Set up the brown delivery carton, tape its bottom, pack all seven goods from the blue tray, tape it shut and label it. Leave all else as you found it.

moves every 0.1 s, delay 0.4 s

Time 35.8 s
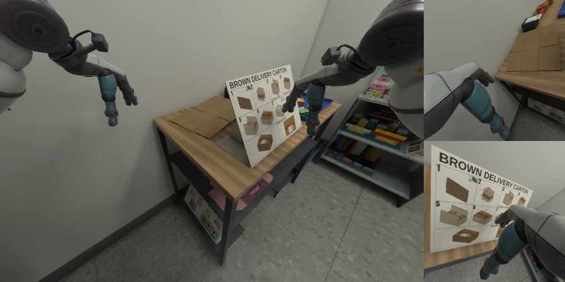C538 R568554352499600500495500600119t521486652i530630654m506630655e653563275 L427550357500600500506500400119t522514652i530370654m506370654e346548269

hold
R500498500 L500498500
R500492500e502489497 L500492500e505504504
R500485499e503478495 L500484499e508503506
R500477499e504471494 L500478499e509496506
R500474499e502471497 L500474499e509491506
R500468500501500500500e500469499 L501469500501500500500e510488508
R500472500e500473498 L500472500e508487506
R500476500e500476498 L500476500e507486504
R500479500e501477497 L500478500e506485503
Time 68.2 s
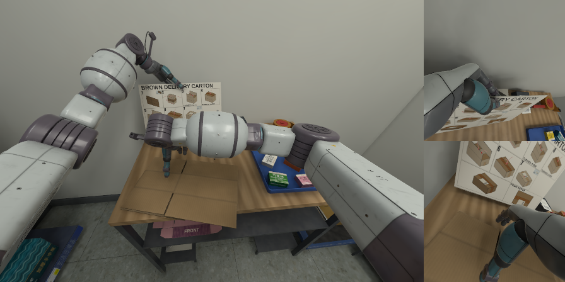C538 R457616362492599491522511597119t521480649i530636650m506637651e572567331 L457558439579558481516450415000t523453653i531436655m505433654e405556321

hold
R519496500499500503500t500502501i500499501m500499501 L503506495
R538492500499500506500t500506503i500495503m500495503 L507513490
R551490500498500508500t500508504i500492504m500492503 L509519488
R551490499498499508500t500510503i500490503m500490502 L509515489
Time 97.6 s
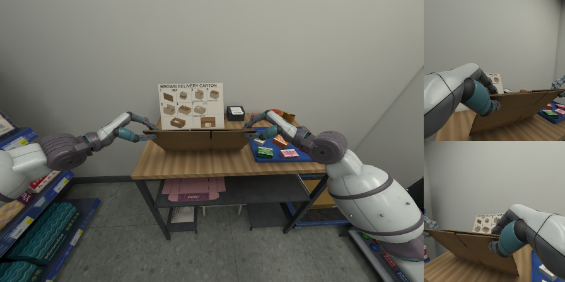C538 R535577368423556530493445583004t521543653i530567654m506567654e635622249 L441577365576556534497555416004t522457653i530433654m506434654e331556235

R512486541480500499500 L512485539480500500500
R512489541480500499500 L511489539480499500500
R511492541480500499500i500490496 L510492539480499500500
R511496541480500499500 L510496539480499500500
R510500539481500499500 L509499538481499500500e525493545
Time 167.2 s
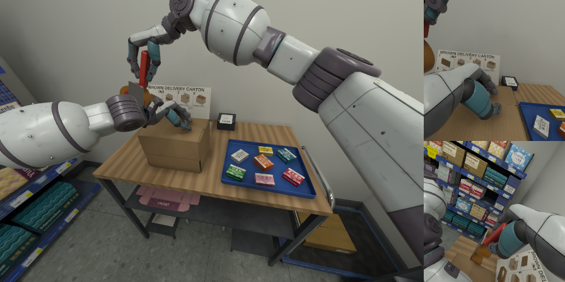C538 R437531390469595493406471517016t521540653i529576654m506576654e566523333 L472579383562575523512520403025t523464652i530418655m506420653e349553277

R523504498499500500500
R515505499
hold
R499505501
hold
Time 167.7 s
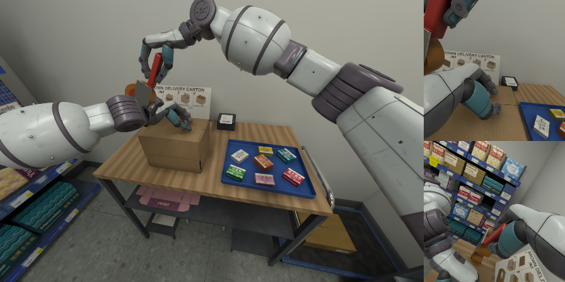C538 R447531389460591494409461516016t521540653i529577654m506577654e580530332 L472579383562575523512520403025t523464653i530418655m506420653e349553277

hold
R499504502 L500494499
R499503502 L499484495500501500500
R499502501 L497482479503503500500t499502501
R499502500 L494491461506506500500
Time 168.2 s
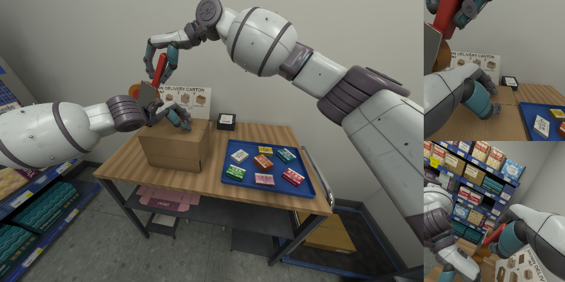C538 R450531388460591494409461516016t521540653i529577654m506577654e584531331 L472579383562575523512520403025t523464653i530418655m506420653e349553277

L493499451508508500500
L493503452509509500500
Rt503527490 L496510467512506500500
R501503501 L498517482515503500500e492518476
R506503501499500499500 L501521493512501500500
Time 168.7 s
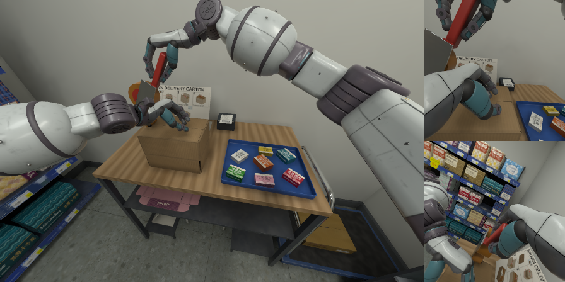C538 R450531388460591494409461516016t521540653i529577654m506577654e584531331 L470574372563574524507525403028t521466653i530418655m506418654e345551271

R514504499499500500500 L501518498507501499500
R524505496500500502500e522508495 L501511500
R533506494500500503500e530511492
R537507494500500503500e534513489 L501503500
R538507495500499503500e533513488 L501503501
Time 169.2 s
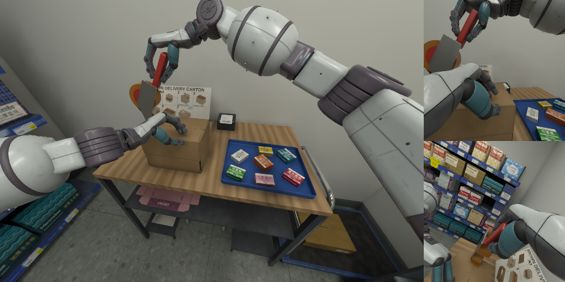C538 R451531388460591494409461516016t521540653i529576654m506577654e585531331 L469580361564569534500544410028t521467654i530418655m506418654e339558256

R537508495499499503500e532514487
R537508494499500503500e530515487
R536507494499500503500e530515485
R537507494500500503500e528514485
R537507495500499502500e527512484
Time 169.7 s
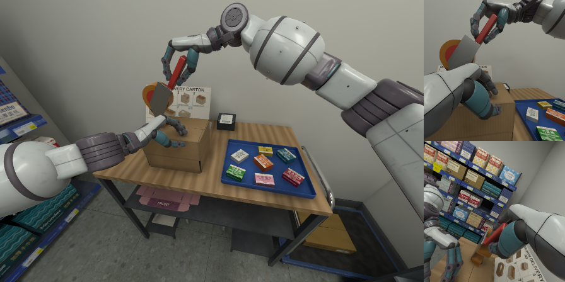C538 R467532385453588496412454515016t521540653i529576654m506577654e600537326 L469581361564568535500546411029t521467654i530418655m506417654e338560255

R537507495499500502500e527511483
R536507494499500502500e527510482
R536507494499500502500e525511482
R536507494499499502500e523511482 Lm499502500
R536507495499499502500e523509481
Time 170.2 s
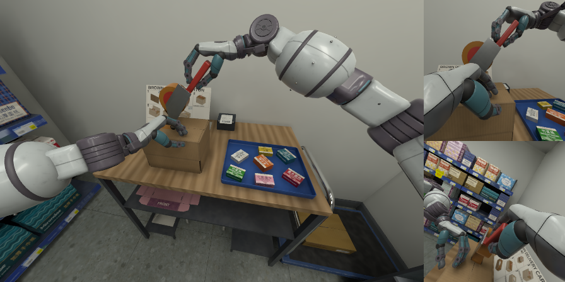C538 R485535382447585497416448514016t521540653i529576654m506577654e616545318 L469581361564568535500546411029t521467654i530418655m506417654e338561255

R536507495500499502500
R537507495500500502500 Lm500502500
R536507494499500502500
R534506495499500501500
R522505497499499500500e511502488
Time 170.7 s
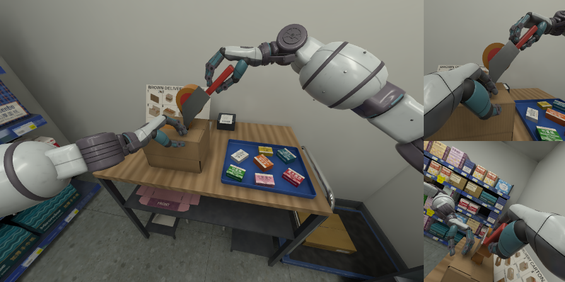C538 R504536379441581497420442514016t521540653i529576654m506577654e629551307 L469581361565568535500546411029t521467654i530418655m506417654e338560255

Re504497496
hold
Lm500502500
hold
R504502500
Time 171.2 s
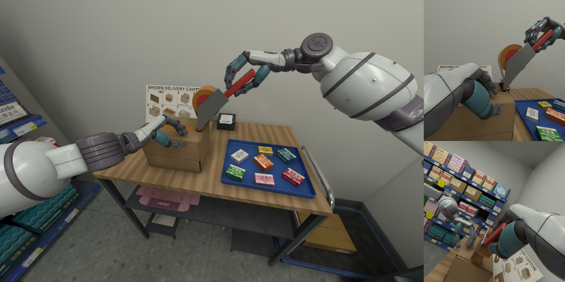C538 R518538376437577498423437513016t521540653i529576654m506577654e639557297 L469581361564568535500546411029t521467654i530418655m506418654e338561255

R511502499 L501504501
R516503498499501501500
R518506498499501506500 L501505501
R517509498500502512500
R516510498500503516500e512527478
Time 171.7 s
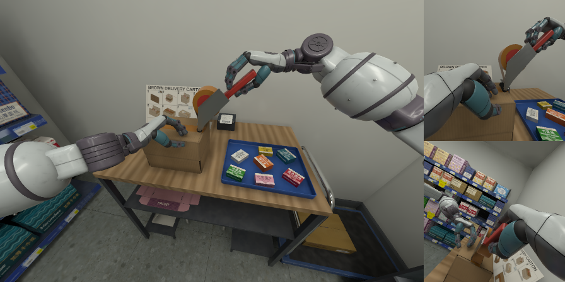C538 R519538376437577498423438513016t521540653i529576654m506577654e640557297 L469581361564568535500546411029t521467654i530418655m506418654e338561255

R515510498500503518500e510531477 Lm499503500
R515510498500503520500e506535478
R514508498501502521500e501542479
R513510498501502520500e494549481
R513511498500502516500e490549484
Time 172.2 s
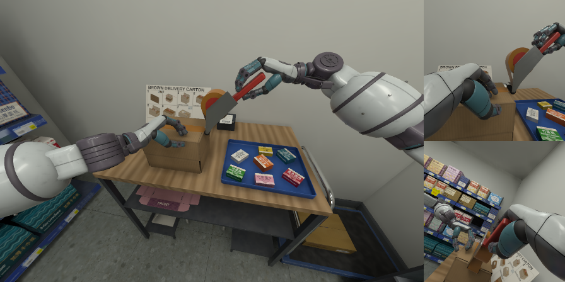C538 R527541374424565501436425516016t522541653i529578654m506577655e645565288 L469581361564568536500546411029t521467654i530418655m506418654e338561255

R514512498500501510500e490540487
R512513498e489533491
R507515500501499504500e485533494 Lm500502500
R500516501501499505500e482533497
R493513503501500505500e482528500
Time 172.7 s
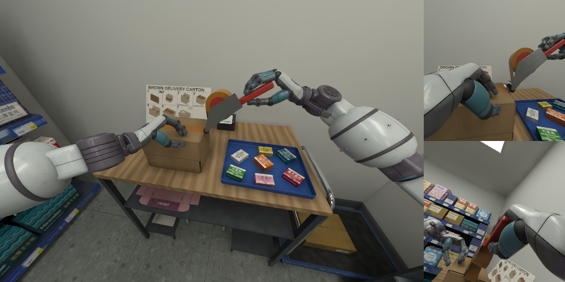C538 R534545373409540505461409517016t522541653i529578654m506576655e646585278 L469581361564568536500547411028t521467654i530418655m506418654e338561255

R490509502500500504500e482523502
R491509502500500504500e483522501
R494508501501500504500e485520500
R495505501
hold
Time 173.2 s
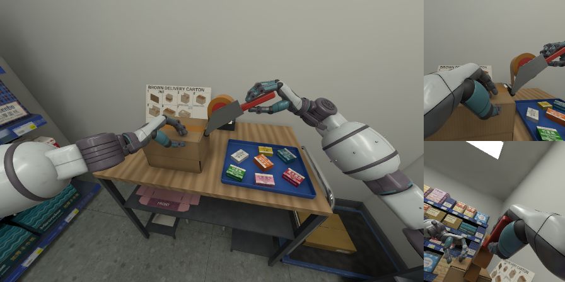C538 R536552373406535505466407516016t522540653i529577654m506576655e639599275 L469581361564568536500546411028t521467654i530418655m506418654e338561255

hold
R497505501
R497509501e487519497
R494507501500500501500e488515501
R488498502499500497500e493502507
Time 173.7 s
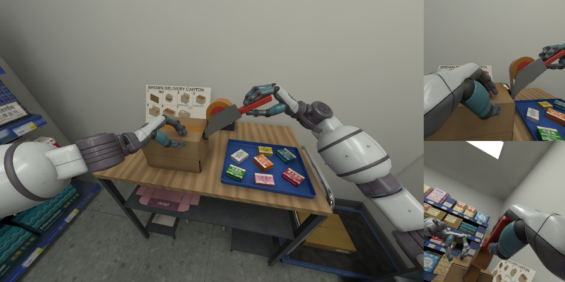C538 R534555373406535505467407516016t522539653i529576654m506575655e636604275 L469581361564568536500546411029t521467654i530418655m506418654e338561255

R481487503499500492500
R476480504498500489500
R473477505498500487500
R472479506498501487500
R471480506498501487500 Lm499503500
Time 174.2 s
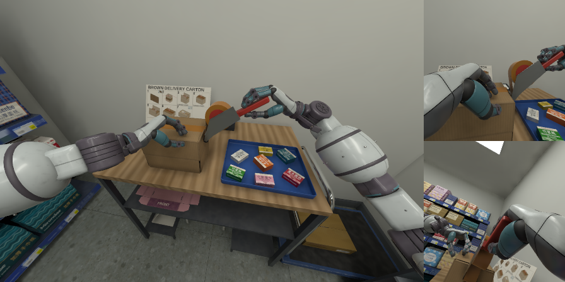C538 R532557374408540504461409518016t521539653i529576654m506575655e634605276 L469581361564568536500546411029t521467654i530418655m506418654e338561255

R473482506498501488500e496465525
R482488504500501494500e497479515
R491496502501501500500
Lm500504500
Rt504528490
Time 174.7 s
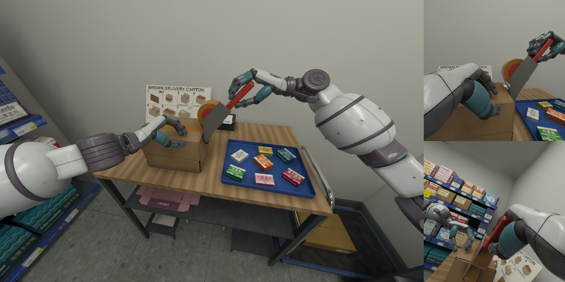C538 R520547376424565501437425521016t521539653i529576654m506575655e637585289 L469581361564568536500547411029t521467654i530418655m505417654e338561255

hold
R506498500 L501499501
R518495498 L500486501
R527486496 L492479506498501500500t500502500i500497500m500501499
R529476494 L479480513497501500500t500504500i500495500m501494500
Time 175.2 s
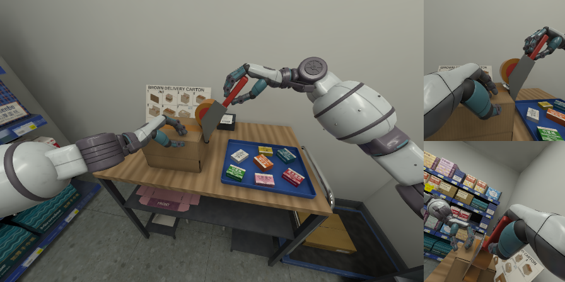C538 R517545376428569501433429522016t521539653i529576654m506576655e636578294 L469581361564568536500547412029t521467654i530418655m505417655e338561255

R525464496e508486497 L464490520496502499500
R519457499500500501500e505479503 L454497526495503497500m500495500
R516462504499502500500e504479504 L452501528495503497500
R515478507499506498500e508482498 L457501525496502498500
R517492510498509497500e512486491 L463501521497501499500
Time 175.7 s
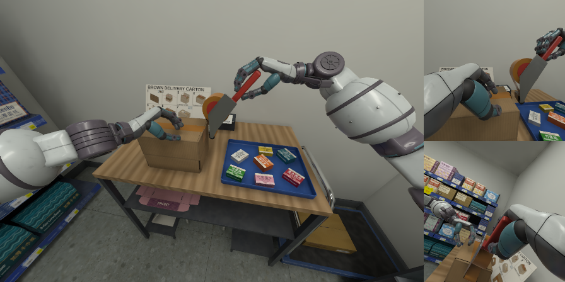C538 R527539374426567502435428522016t522539653i529576654m506575655e639577290 L463574364565569533500544410034t521469654i530414655m506417655e337556254

R518497510498511496500 L468500519497501499500
R518502511499511496500 L469500518497501499500
R517507513499511495500 L469501518497502498500e500503500
R518510515498512495500 L466502520497502498500e501513502
R522512519498515493500 L459503524496502498500e502517504
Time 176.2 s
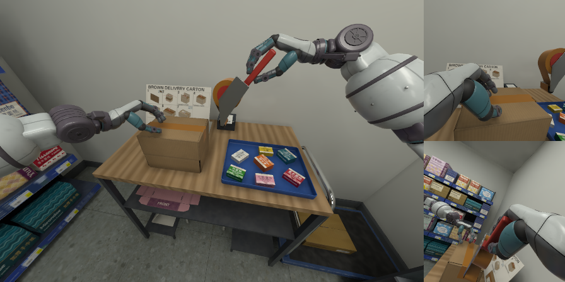C538 R535527378429570506434431529016t522540653i529577654m506575655e644567289 L442574376569568526497538407037t521470654i530413655m506413654e334545248

R526515522497517492500 L455502527495502498500e504519508
R528514523497518492500 L456504526495503498500
R529516523498519492500 L465513522498502498500
R528516524498519491500 L480524515504501497500
R527515523498518491500 L495535506508500497500
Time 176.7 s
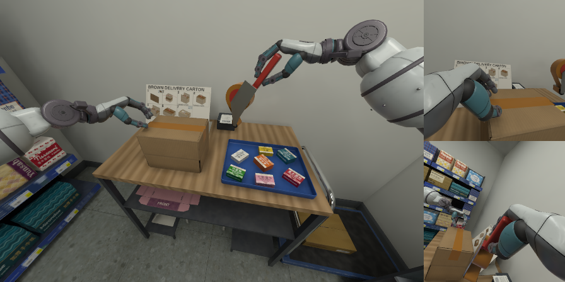C538 R546532386440578517435440547016t522540653i529577654m506575655e650561284 L424575386572567519495532405037t521470654i530413655m506413654e335546249

R524512521498517492500 L507541499510500498500
R522512519498515493500 L513541497510500498500
R523512520498516493500e501491500 L512530497508500498500e504526496
R525515522498517492500e499491503 L506515498e502513498
R527514524498518491500e497493506
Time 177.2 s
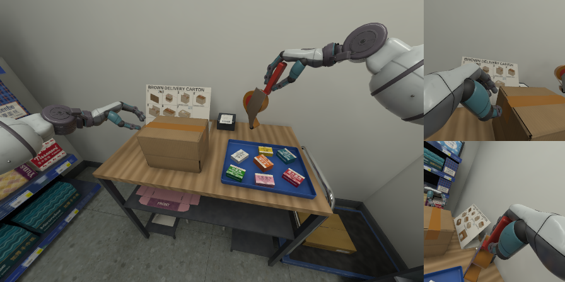C538 R561541399460587528445453569016t522540653i529577654m506576655e653554279 L413586394575564519494535407037t521470654i530413655m506413654e337558252

R528516524498519490500e495496508
R527516525498519490500e492496512
R526516526497519490500
R527516526497519490500
R526516526498518490500
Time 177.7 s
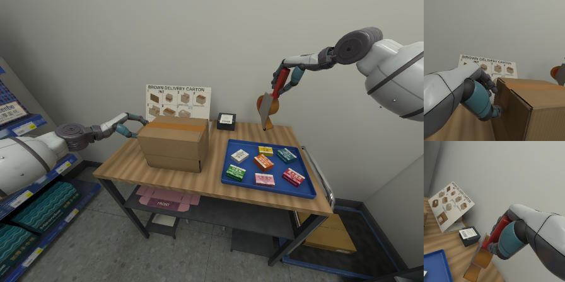C538 R574549410481593531461464585016t522540653i529577654m506576655e653550281 L416595394576560524494544410037t521470654i530413655m506413654e338568251

R527516526498518490500
R527516526497519490500
R527516526497519490500
R526517526497518490500e479495524
R522519523498516490500
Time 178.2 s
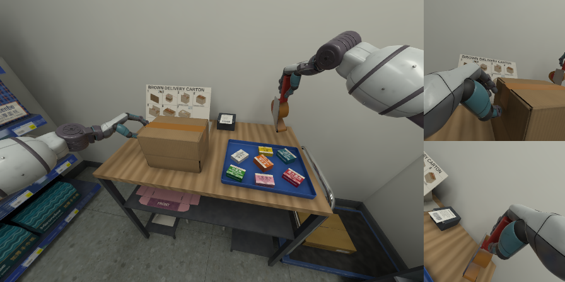C538 R589558423505596527485474595016t522540653i529577654m506576655e648549288 L417595394576560524494543410037t521470654i530413655m506413654e338568251

R516521519498513492500
R508526511499508494500
R501530505m501488494
R490531503500501499500
R480528504500501501500
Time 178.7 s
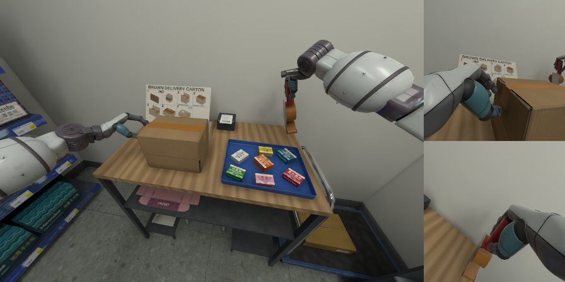C538 R603568435526595517511480597016t522540653i529577654m506576655e638548299 L417595394576560524494543410037t521470654i530413655m506413654e338568251

R470527506498500502500e485509512
R464529508498500504500e482508515
R463533509497500505500
R465535509496501506500
R469536507496501507500
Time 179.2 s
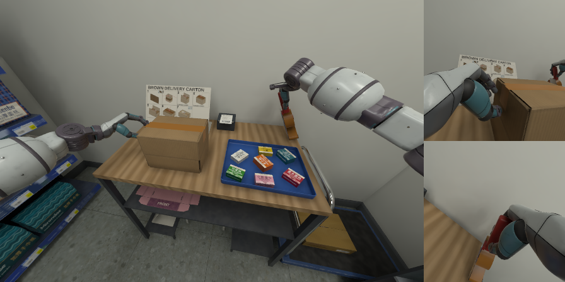C538 R599582439529595513517481597016t521540652i529577654m506576654e633554304 L417595394576560524494544410037t521470654i530413655m506413654e338568251

R472537506497501507500
R476539505497501507500
R480540505497501507500e485516507
R484540504497501506500e487515505
R488538503497500506500e489515503
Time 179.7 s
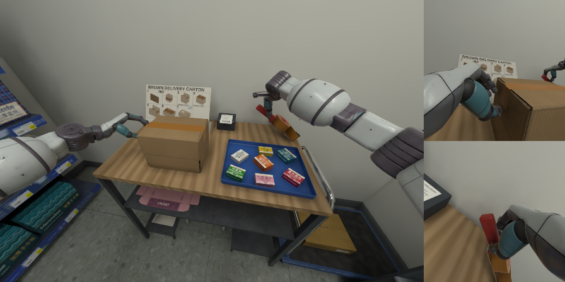C538 R581599442520598506518490598016t521540652i529577654m507576654e623560311 L417595394576560524494543410037t521470654i530413655m506413654e338568251

R492534502498500505500t506526491e492514501
R495527501499501505500
R497517501499501503500
R500508500
Rt504528490m500491497
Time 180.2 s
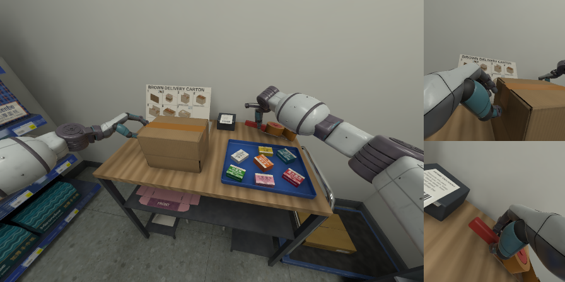C538 R572619444510599499519499598016t520540652i530577654m507576654e615568315 L417595394576560524494543410037t521470654i530413655m506413654e338568251

hold
hold
hold
hold
L500501502
hold
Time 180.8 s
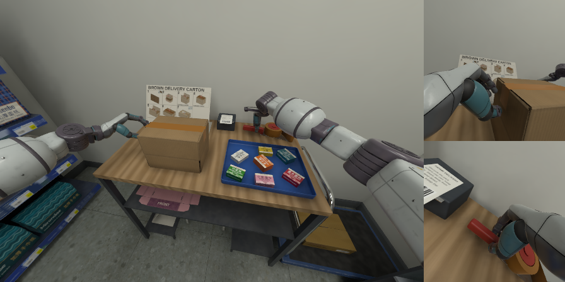C538 R571624445507600498520500598016t522539653i529577654m506574653e613571315 L417595394576560524494544410037t521470654i530413655m506413654e338568251

hold
hold
R500501501500500500500
hold
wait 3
R500500500500500500500
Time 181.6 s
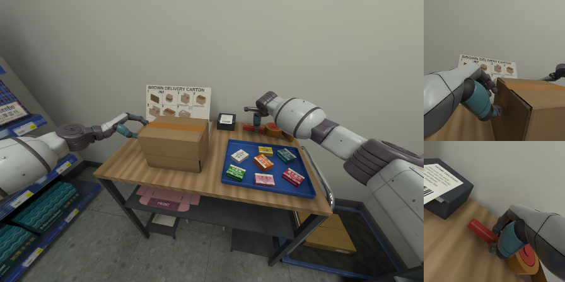C538 R571624445507600499520500598016t522539653i529577654m506574653e613571315 L417595394576560524494544410037t521470654i530413655m506413654e339568252

hold
hold
hold
R500500500500500500500
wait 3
Rt502521493i500489497m500494498
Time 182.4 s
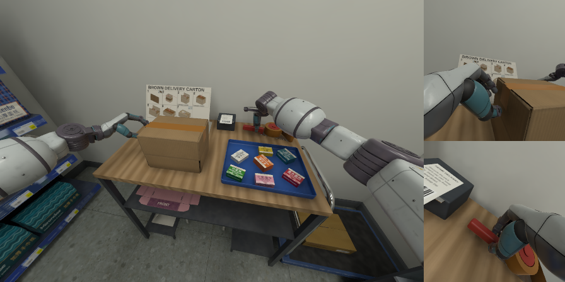C538 R571624445508600499520500598016t522539653i529577654m506574653e613571315 L417595394576560524494543410037t521470654i530413655m506413654e338568251

Rt501507498i500496499m500498499
Rt500499500i500501500m500501500
hold
Ri500501500m500501500
Rt500500499m500501500
Rt500498500i500503500m500503500
Rt500493500i500507500m500508500
Rt500493501i500507500
Ri500504500m500505501
Rt499499500m500502501
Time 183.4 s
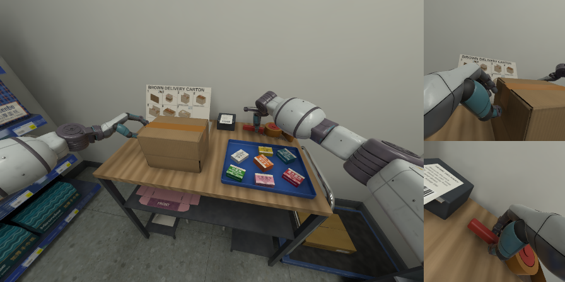C538 R571624445508600499520499598021t522537653i529579654m506577654e613571315 L417596394576560524494543410037t521470654i530413655m506413654e338568251

hold
R500498500t500499500m500502500
R500487500499500501500t500496500i500504500m500505500
R499475498500500502500t500499500i500501500m500501500
R491469490503501504500
R482472480506502506500
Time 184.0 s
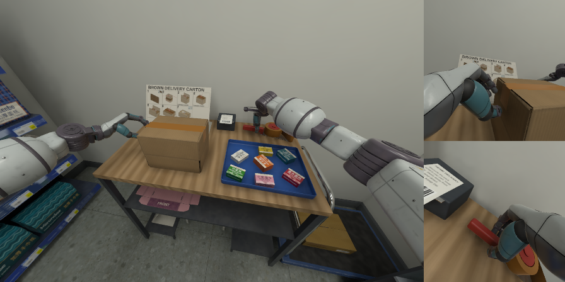C538 R571624445508600499520500598035t521530653i529586654m506585654e613571315 L417596394576560524494543410037t521470654i530413655m506413654e338568251

R472477471509504508500
R468481466511505510500e527506479
R464485463511505511500e524509479
R463485462511504511500
R462486462511504511500
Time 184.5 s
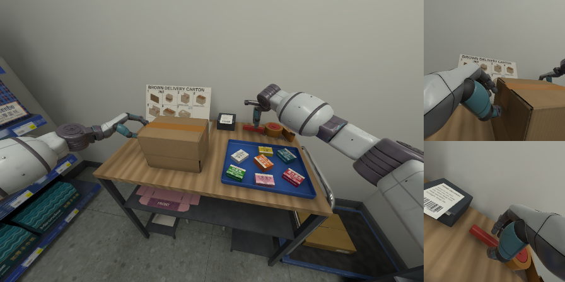C538 R566612440502600504522496597038t521529653i530587654m506587654e617569313 L417596394576560524494543410037t521470654i530413655m506413654e339568251

R463485462511504511500
R462487462511504512500e509515486
R462488462511503512500e507514488
R462490463509498513500
R463491463506493514500
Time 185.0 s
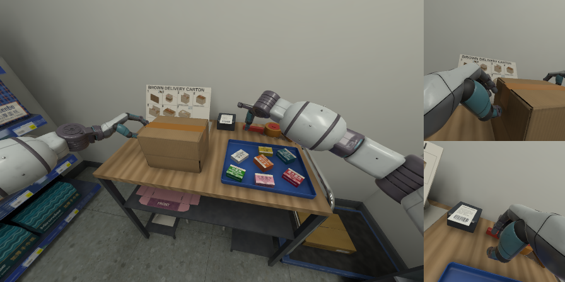C538 R547603422485596525532481593037t521529653i530587654m506587654e628574302 L417596394576560524494544410037t521470654i530413655m506413654e339568251

R464493464505491515500
R463494463505490515500e508514484
R462495463505490515500e506515484
R462495464506490515500e504516485
R464498466507491513500
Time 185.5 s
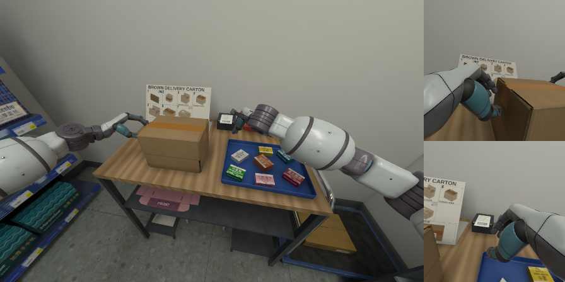C538 R528596404464585539536474590037t521529653i529587654m506587654e633582295 L417595394576560524494543410037t521470654i530413655m506413654e339568251

R466501469509492510500
R469504475513495505500
R472508481515498501500
R482507489511499499500e489522495
R492504496e496508498
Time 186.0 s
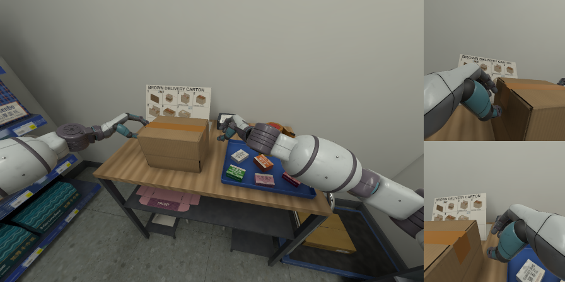C538 R509594386440569540528471592037t521529653i529587654m506587654e635590288 L417596394576560524494543410037t521470654i530413655m506413654e339568251

hold
hold
L501500500
hold
hold
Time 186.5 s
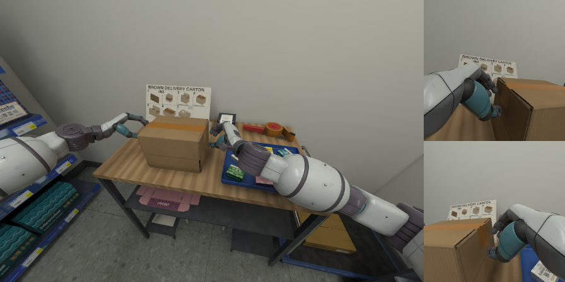C538 R499595379437561548525457587037t521529653i529587654m506586654e631601284 L417595394576560524494543410037t521470654i530413655m506413654e339568251

hold
R501499500
hold
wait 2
R493502501 L504502498500499500500
R486503503500499500500 L509503495
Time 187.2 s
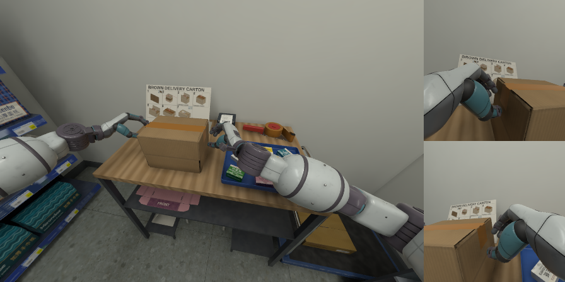C538 R499595379437561548525457587037t521529653i529587654m506586654e631601284 L417595394576560524494543410037t521470654i530413655m506413654e339568251

R484501504499499500500 L511501495499499501500
R488496504498499501500e491497511 L508496497497499501500
R493491501493499502500i501499500 L507490498493500501500
R495487500489499502500 L508487498489501502500t503500500e499475510
R495485500485499502500t502500500 L508485500484501503500e501471515
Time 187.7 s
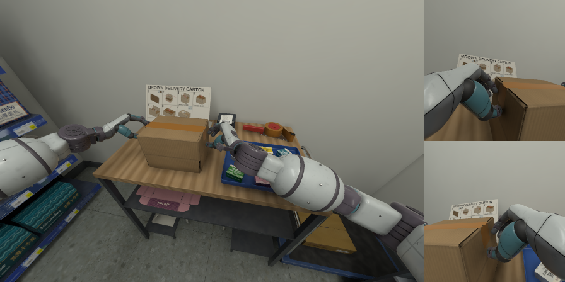C538 R496596380437561548524457587037t521529653i529587654m506586654e629603285 L419596393576560525495543410037t521470654i530413655m506413654e338568251

R495487501482499503500i502498500 L507488501481501503500t505501500i502500500
R495489501480499503500t503500500 L507490502480501503500
R496492500480499503500i503498500 L507493501480502504500t506501500
R496493500480499503500t504500501e494481517 L507494501480502504500i502500501
R496495501480499503500i503497501e494483516 L508496501480502504500t506500500i502500501
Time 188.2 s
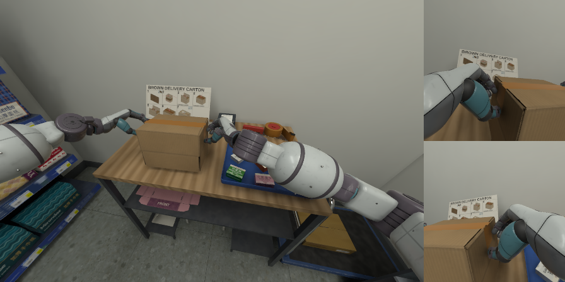C538 R495592381435565539526470592037t520529653i528588654m506586654e627597292 L419592392574565517496530405037t518470653i528413654m506413654e337558253

R495497501480498504500e492486515 L507499501480501504500t506500501
R495500500481498504500t504500500e491491512 L508500501480501504500t506500500i502500500
R495502500481499504500e489492512 L508502501480502504500
R495502500480499504500 L509503501480502504500t507500500i502500500
R495506500480499504500t504500500i502497499 L509507501480501504500
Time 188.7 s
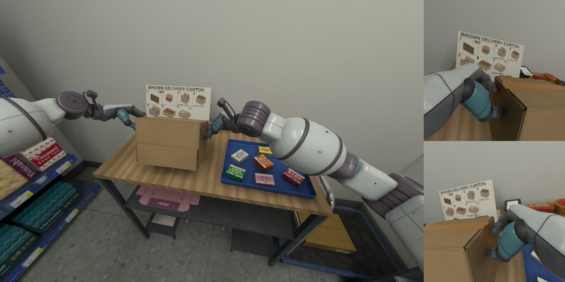C538 R496588380431571514528508596037t520529654i529587655m506586654e625588299 L419588392570571492495493400037t520471653i529413655m506413654e340548263

R495508500481498504500 L508509501480501504500e520490530
R495510500481498504500 L508512501480501503500t507500501e522492532
R495511500480499504500 L508511501480502503500
R495514500480499504500 L508515501480501504500
R495515500481499504500 L508516501480501504500
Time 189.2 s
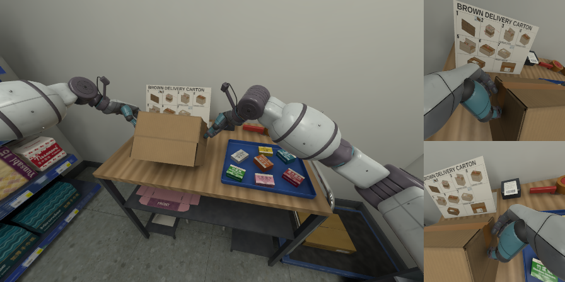C538 R496589380427568491527541587037t521529653i530587655m506586654e621585304 L420589392566568467496460408037t521471653i530413655m506413654e347543275

R495518500481499505500i502496499 L508519500480501504500
R495519499481499505500 L508520500480501503500
R495521499481500504500 L508522500480501503500
R495522499481500504500 L508523500481501503500t508499501i501499501e535507531
R495523499485499504500i501496500 L508522500484501503500
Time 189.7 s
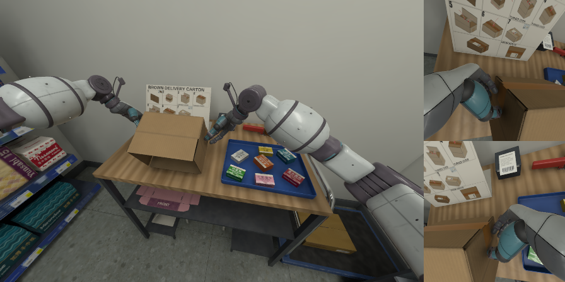C538 R496595379423556469523569569037t521529653i530587655m506586654e616586307 L420596392562556445498431427037t521471653i531414654m506413654e359541290

R496520499490499503500 L507519500489501502500
R502513497498500501500t503501500 L499514499497501501500i500499500
R508506494504500500500 L492507499503501500500t507501500i500500499
R508501495i500496499 L490502499504500500500
R505500497t498500500i499501500 Lt498501499i499501500
